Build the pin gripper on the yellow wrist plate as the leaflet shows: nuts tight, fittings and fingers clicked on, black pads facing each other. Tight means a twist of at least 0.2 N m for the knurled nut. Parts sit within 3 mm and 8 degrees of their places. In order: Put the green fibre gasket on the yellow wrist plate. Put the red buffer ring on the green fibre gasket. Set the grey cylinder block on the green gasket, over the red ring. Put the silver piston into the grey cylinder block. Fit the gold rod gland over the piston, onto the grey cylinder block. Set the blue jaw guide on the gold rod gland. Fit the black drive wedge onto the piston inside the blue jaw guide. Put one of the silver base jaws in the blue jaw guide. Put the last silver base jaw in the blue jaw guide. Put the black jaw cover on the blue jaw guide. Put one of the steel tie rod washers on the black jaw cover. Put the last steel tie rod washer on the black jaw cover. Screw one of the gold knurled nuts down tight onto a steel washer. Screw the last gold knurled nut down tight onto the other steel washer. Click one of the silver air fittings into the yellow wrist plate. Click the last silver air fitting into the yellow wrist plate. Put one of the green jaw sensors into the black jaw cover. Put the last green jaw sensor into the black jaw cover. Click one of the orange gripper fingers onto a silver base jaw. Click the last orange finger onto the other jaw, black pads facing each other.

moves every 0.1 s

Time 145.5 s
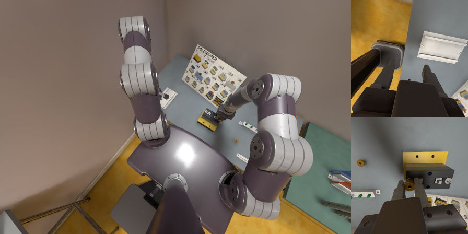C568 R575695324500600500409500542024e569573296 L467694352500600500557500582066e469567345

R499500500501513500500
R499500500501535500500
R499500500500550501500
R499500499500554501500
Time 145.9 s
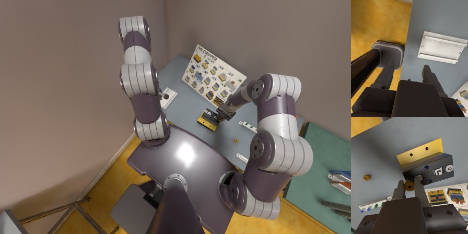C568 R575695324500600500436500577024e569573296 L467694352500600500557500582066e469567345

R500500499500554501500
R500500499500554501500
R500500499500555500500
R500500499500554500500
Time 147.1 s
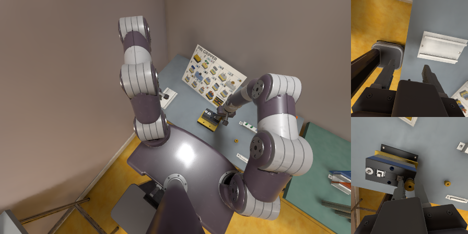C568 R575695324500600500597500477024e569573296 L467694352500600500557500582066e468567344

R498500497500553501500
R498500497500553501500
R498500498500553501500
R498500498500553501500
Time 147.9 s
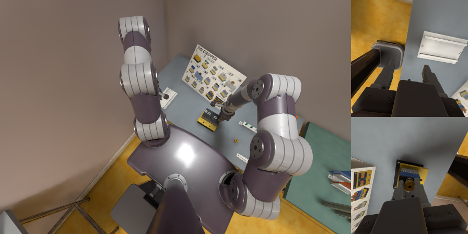C568 R575695324500600500469500405024e569573296 L467694352500600500557500582066e468567344

R498500499501553501500
R498500499500554501500
R498500499500554501500
R498500499500554501500
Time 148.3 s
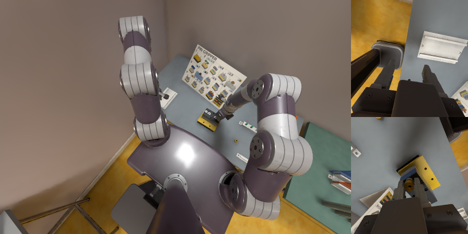C568 R575695324500600500409500458024e569573296 L467694352500600500557500582066e469567345

R498500499500541501500
R498500499500519501500
hold
hold
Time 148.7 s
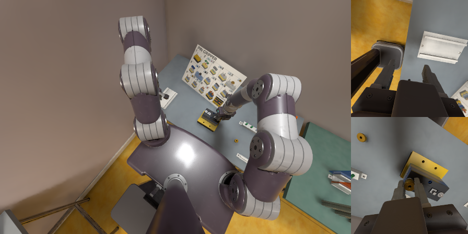C568 R575695324500600500400500495024e569573296 L467694352500600500557500582066e469567345

R498500499500499501510
hold
R499500499
R500499499500500500500
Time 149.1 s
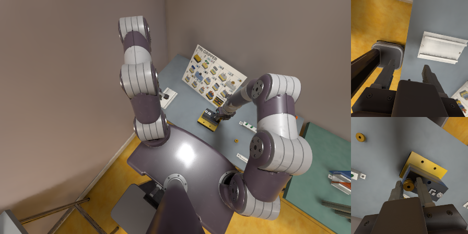C568 R575696324500600500400500494034e569574296 L467694352500600500557500582066e469567344

R501499499500496500500
R501499499501477500500
R501499498501457500500
R500499498500448500500
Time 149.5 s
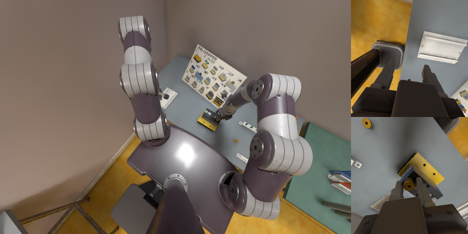C568 R575695324500600500408500461034e569573296 L467694352500600500557500582066e469567344

R500499499500447500500
R500500499500447500500
R500500499500446500500
R500499498500446500500
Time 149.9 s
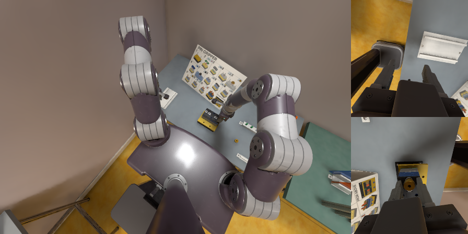C568 R575696324500600500467500406034e569574296 L467694352500600500557500582066e469567344

R500499498501447500500
R500499499501447500500
R501499499500447500500
R501499499500447500500
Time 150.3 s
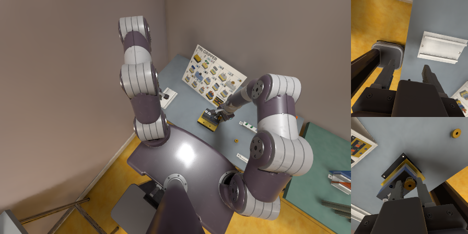C568 R575696324500600500547500412034e569574296 L467694352500600500557500582066e469567344

R500499499500447500500
R500499499500447499500
R500499498501447499500
R500499498500446500500
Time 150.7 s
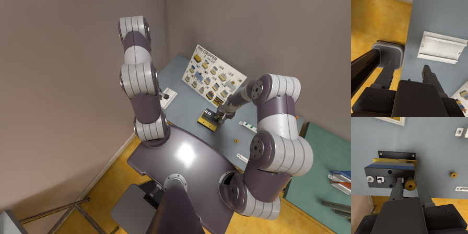C568 R575695324500600500597500475034e569573296 L467694352500600500557500582066e469567344

R501499499500446500500
R501500499500447500500
R500500499500447500500
R500499498500447500500
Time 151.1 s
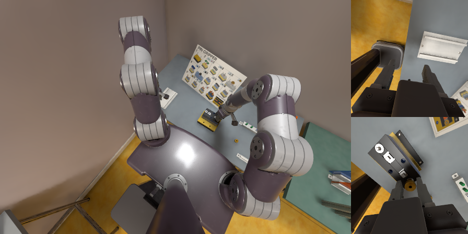C568 R575696324499600500584500554034e569574296 L467694352500600500557500582066e469567344

R500499498501447500500
R500499498501447500500
R500499498500446499500
R501499499500447499500
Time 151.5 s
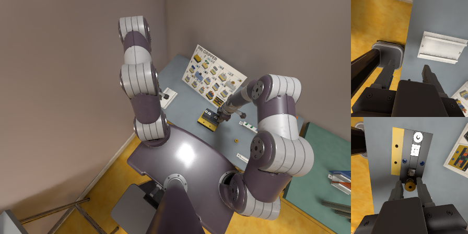C568 R575695324500600500516500599034e569574296 L467694352500600500557500582066e469567344

R501500499500447500500
R500500498501447500500
R500499498501447500500
R500499499500447500500
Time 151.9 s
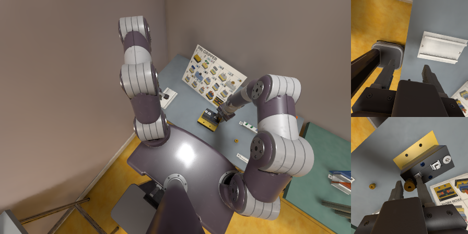C568 R575696324500600500439500579034e569574295 L467694352500600500557500582066e469567344

R500499499500450500466
R500499498501469500500
hold
R499499499500499500500
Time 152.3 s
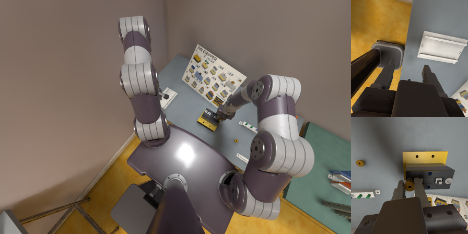C568 R575696324500600500409500542024e569574295 L467694352500600500557500582066e468567345

R499499499500504500500
R499499499500524500500
R499499500500544500500
R499499499500553500500
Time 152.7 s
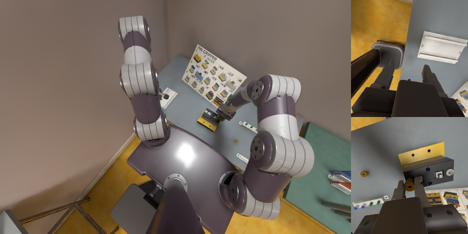C568 R575696324500600500428500570024e569574295 L467694352500600500557500582066e469567345

R499499499500555500500
R500499499500554501500
R500499499500554501500
R500500499500554500500
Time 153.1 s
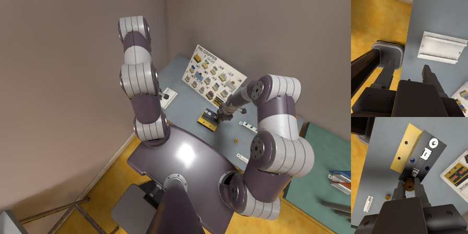C568 R575696324500600500503500600024e569574295 L467694352500600500557500582066e469567344

R500500499500554500500
R500500498500554501500
R499500498500554501500
R499500498500553500500
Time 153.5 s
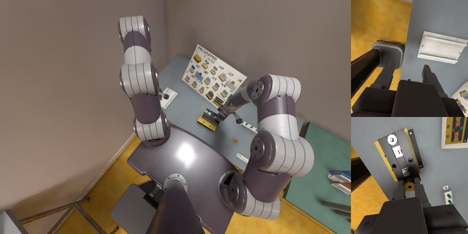C568 R575696324500600500576500565024e569574295 L467694352500600500557500582066e469567344

R499500498500553500500
R499500498500553501500
R499500498500554501500
R499500497500553501500
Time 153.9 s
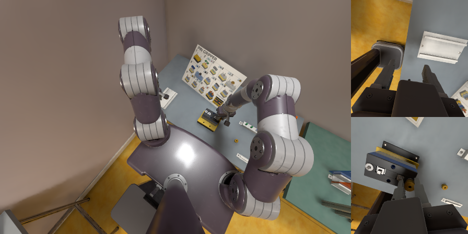C568 R575696324500600500599500488024e569574296 L467694352500600500557500582066e469567344

R498500497500553501500
R498500498500554501500
R498500498500554501500
R498500498500553501500
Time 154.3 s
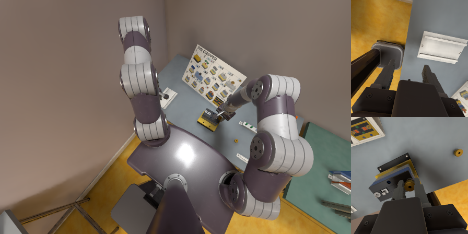C568 R575696324501600500558500418024e568574296 L467694352500600500557500582066e468567344

R498500498500553501500
R498500498501553501500
R498500498501553501500
R498500499500553501500
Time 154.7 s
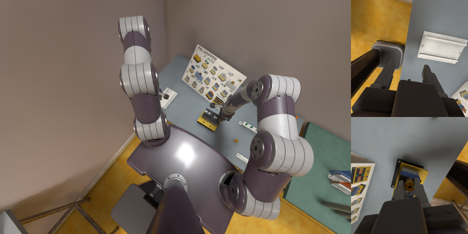C568 R575696324501600500479500402024e569574296 L467694352500600500557500582066e469567344

R498500499500553501500
R498500499500553501500
R498500499501554501500
R498500499501553501500
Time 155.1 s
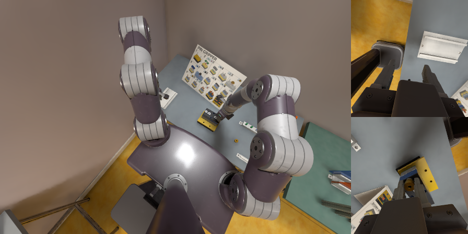C568 R575696324500600500414500449024e569574296 L467694352500600500557500582066e468567345

R498500499500549501500
R498500499500531500500
hold
hold
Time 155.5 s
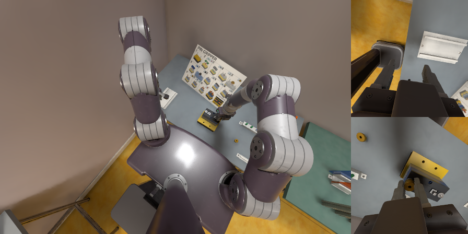C568 R575696324500600500400500495024e569574296 L467694352500600500557500582066e468567345

hold
R499500499500500501510
hold
hold
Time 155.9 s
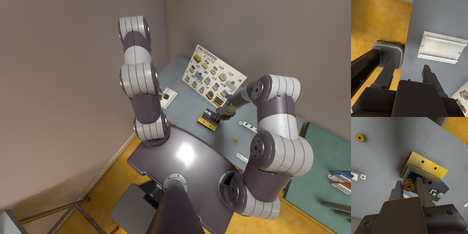C568 R575696324500600500400500495034e569574296 L467694352500600500557500582066e469567344

R500499499
R501499498500487500500
R501499498500465500500
R500499499501451500500
